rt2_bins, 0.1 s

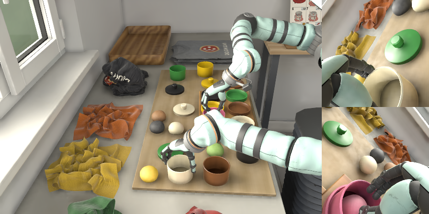R 547 59 96, 0 0 -100, 100 0 0, 20, tips 13 23 104, 20 56 105, 6 55 105. L 652 305 58, 0 0 -100, -91 42 0, 73, tips 13 3 105, 20 -82 106, 5 -82 105. Base. Camera 603 987 690, 12 -84 -53, -99 -11 -5

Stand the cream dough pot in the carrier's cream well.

0 128 128 128 128 128 128 207 128 129 128 128 127 128 128 127 127 128 128 128 128 128 128 70 128 128 128 128 128 128 128 128 128 128 128 128
